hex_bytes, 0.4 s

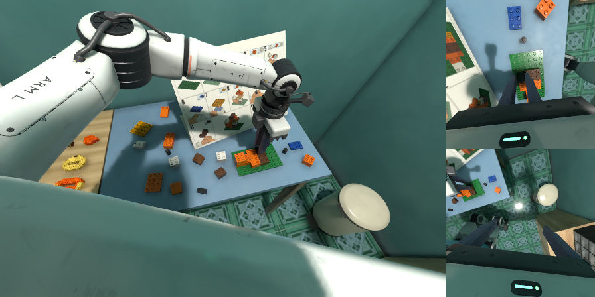R 439 154 147, 0 100 0, 98 0 -21, 128. L 127 469 313, 0 100 -1, 26 -1 -97, 23. Head 12 57. Camera 512, 0 84 54, 100 0 0

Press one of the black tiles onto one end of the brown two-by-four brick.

8007FF8008008008000007FB8067B3800800800C3D800800
